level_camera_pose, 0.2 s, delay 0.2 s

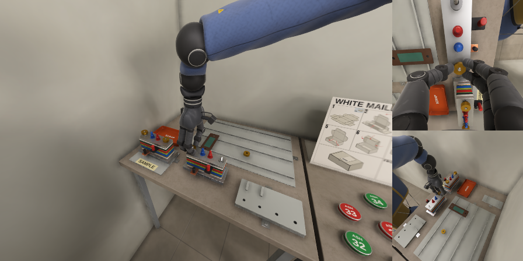R -12 361 423, -1 100 0, -56 0 -83, 17, tips 0 -19 175, 15 20 177, -15 21 178. Base. Head 7 34. Camera 471, 0 56 83, 100 0 0
R497590356499600500444500417017t500500500i500500500m500500500 B500500500 E500500

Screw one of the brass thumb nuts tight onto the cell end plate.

R497590356500600501414501449000t500530484i500476490m500473489
